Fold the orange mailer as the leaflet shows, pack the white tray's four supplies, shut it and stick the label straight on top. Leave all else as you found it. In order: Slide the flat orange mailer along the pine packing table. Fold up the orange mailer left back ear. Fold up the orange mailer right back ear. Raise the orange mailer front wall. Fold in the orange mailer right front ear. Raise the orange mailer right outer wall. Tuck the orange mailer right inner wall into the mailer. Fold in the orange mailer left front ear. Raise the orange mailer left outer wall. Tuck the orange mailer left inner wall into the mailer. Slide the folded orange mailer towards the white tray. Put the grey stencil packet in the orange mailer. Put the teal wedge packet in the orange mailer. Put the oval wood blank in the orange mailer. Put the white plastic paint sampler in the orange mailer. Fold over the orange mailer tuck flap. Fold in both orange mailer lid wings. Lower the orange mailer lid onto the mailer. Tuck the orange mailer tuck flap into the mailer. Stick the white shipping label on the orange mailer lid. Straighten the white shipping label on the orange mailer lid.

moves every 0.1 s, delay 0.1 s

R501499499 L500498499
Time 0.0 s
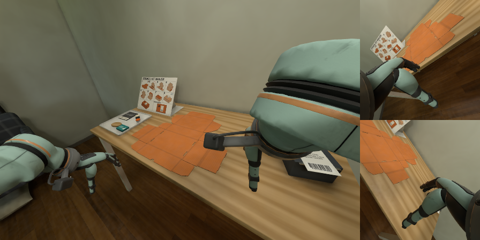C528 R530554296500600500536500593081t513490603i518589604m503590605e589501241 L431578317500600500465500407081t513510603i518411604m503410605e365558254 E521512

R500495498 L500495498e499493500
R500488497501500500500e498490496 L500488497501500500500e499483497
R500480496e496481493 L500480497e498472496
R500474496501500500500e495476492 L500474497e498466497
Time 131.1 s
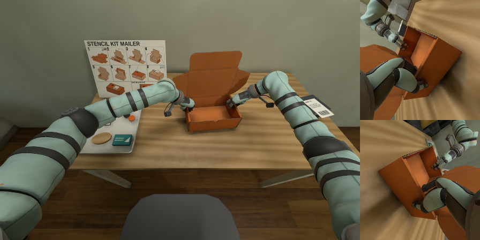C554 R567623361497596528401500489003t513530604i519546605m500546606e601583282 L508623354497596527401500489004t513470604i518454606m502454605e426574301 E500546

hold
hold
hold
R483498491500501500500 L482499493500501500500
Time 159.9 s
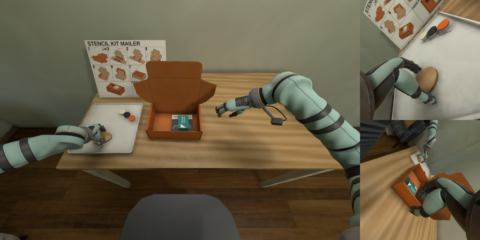C554 R544596327494596526401492507030t513518604i518561605m503561605e617580267 L406634322495600499524500403073t512503605i518419605m503416605e367560249 E500546

Lt500490501
Lm500503500
Li500504500m500502500
Lt501487500i500509501m500505500
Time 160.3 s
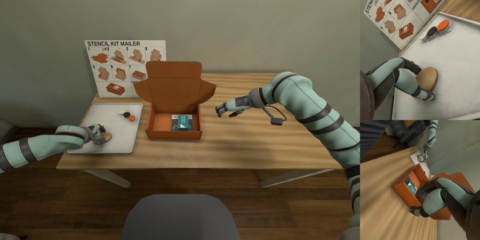C554 R544596327494596526401492507030t513518604i518561605m503561605e617580267 L406634322495600499524500403062t512497606i518423606m503422606e367560249 E500546

Lt501485499i500510500
Lt501485499i500510500m500505499
Lt501487498i500510499m500504499
Lt502486498i500512499m500505499
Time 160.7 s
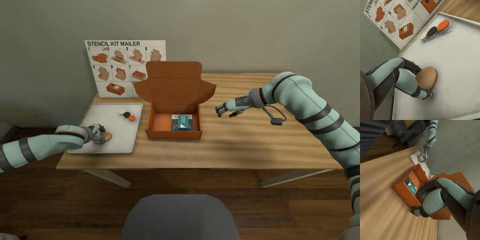C554 R544596327494596526401492507030t513518604i518561605m503561605e617580267 L406633322495600499524500403053t512492606i518427606m503426605e367560249 E500546

L500500499t502485498i500512499m500506500
L500496499t502484498i499514499m500507500
L500490499t501483498i499515499m500508500
L500480499
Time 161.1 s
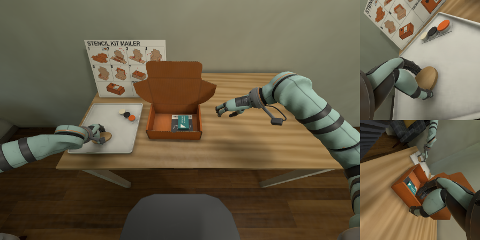C554 R544596327494596526401492507030t513518604i518561605m503561605e617580267 L406632322495600499524500403052t513492605i518428606m503427605e367558249 E500546

L500474498
L500481498
hold
L500498500t501481498i500513499
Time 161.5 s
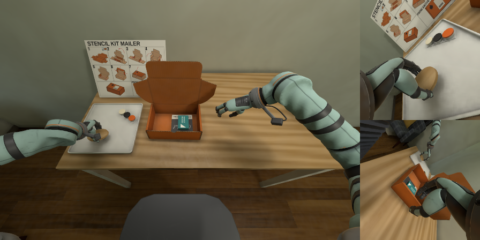C554 R544596327494596526401492507030t513518604i518561605m503561605e617580267 L406625322495600499524500403052t512493605i517429606m503428606e366553249 E500546

hold
L503496500500502500500
L518484503500511501500
L535472506500521501500
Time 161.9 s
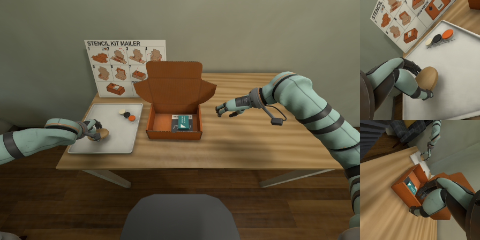C554 R544596327494596526401492507030t513518604i518561605m503561605e618580267 L409622323494600499517500401052t512493605i518429606m503428606e366552249 E500546

L547473509501529501500
L554479510501534502500
L556481511500535502500
L556481511500535501500
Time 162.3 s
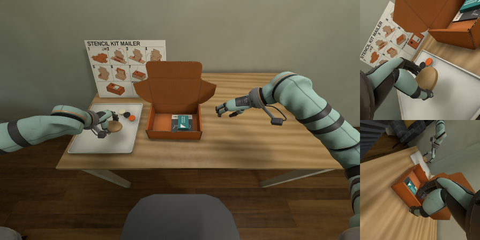C554 R544596327494596526401492507030t513518604i518561605m503561605e617580267 L431612327492600503469500405052t512493605i518429606m503428606e369555259 E500546

L557483511500536501500
L558486511500536500500
L558491510500535499500
L558495510499535499500
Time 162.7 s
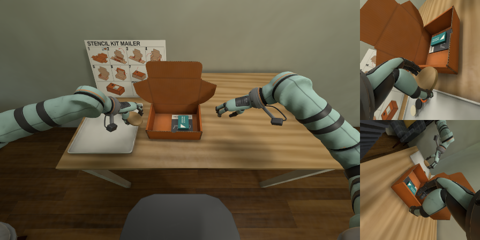C554 R544596327494596526401492507030t513518604i518561605m503561605e617580267 L456607332493600507425499434052t512493605i518429606m503428606e379561276 E500546

L559497510498536499500
L559498510498536498500
L559499510498535498500
L558500510499533498500t500481498m501506499
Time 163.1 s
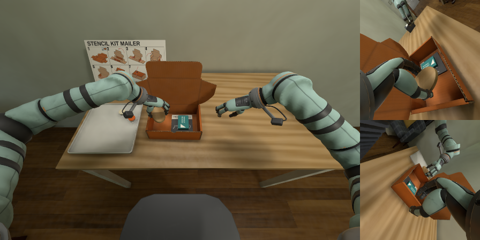C554 R544596327494596526401492507030t513518604i518561605m503561605e617579267 L482607337498600505401499483052t512493605i518429606m503428606e399565293 E500546

L556506509500521498500
L549517508500508499500
L530536506
L510549503501500500500
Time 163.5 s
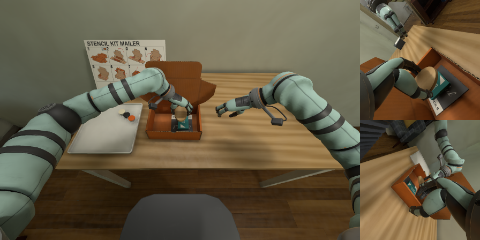C554 R544596327494596526401492507030t513518604i518561605m503561605e617579267 L502616341500600504400500503052t511492605i518429606m504428605e419572301 E500546

L500540500
L498523499
L498509499
L498502499
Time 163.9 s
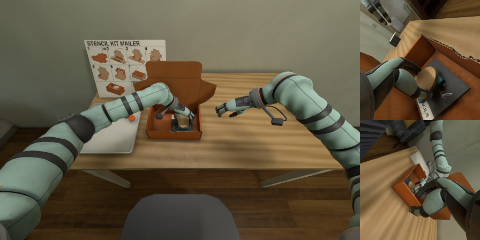C554 R544596327494596526401492507030t513518604i518561605m503561605e617579267 L503628341500600505400500503052t511492605i518429606m504428605e422579299 E500546

hold
hold
Lt502486499i499509499m500505499
Lt501495500i500503500m500502500
Lt500501500i500499500m500499500
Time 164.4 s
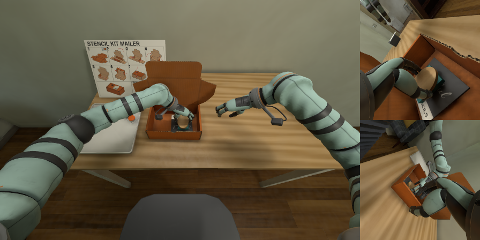C554 R544596327494596526401492507030t513518604i518561605m503561605e617580267 L503628342500600505400500503052t512493605i518428606m504427605e422579299 E500546

Lt500501500i500499500m500499500
Lt500502500i500498500m500498500
Lt500502500i500498500m500497500
Lt500506500i500494500m500494500
Lt500506500i500494500m500494500
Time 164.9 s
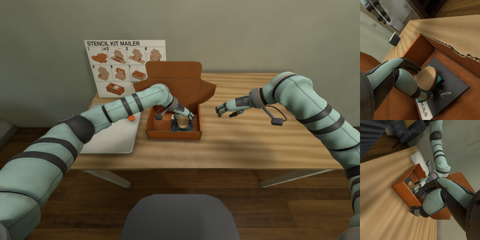C554 R544596327494596526401492507030t513518604i518561605m503561605e617579267 L503628342500600505400500503060t512496605i518424606m504423605e422579298 E500546

Lt501505500
Lt501503500
hold
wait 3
L499494499
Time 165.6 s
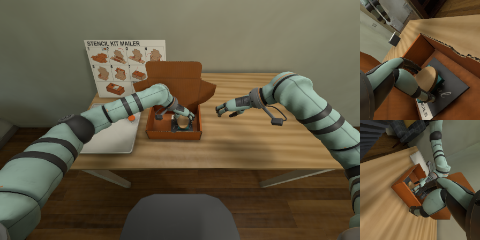C554 R544596327494596526401492507030t513518604i518561605m503561605e617580267 L503628342500600505400500503070t512502605i518420606m504419605e422579298 E500546

L499470498
L495446497500499500500
L477448497501494500500
L456463498501488500500
